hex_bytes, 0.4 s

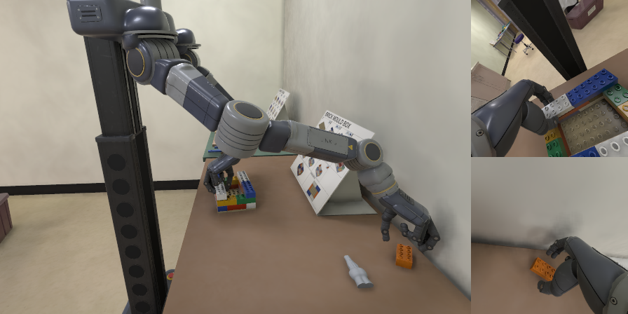R 394 417 563, 0 100 0, 87 0 -49, 58, tips 15 10 124, 24 83 125, 7 84 125, -10 40 66, -22 39 59. L -66 398 846, -1 100 0, 99 1 15, 26, tips 15 -25 124, 23 -66 125, 7 -67 125, -10 -43 56, -22 -42 51. Base. Camera 465, -1 32 95, 100 3 0

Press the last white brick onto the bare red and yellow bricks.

7F480C81D80380580F6728008218008007E58008007E68008008008008008008007FD801822800800800E117F982180D8027EE8068037EF805800800800800800800800800800
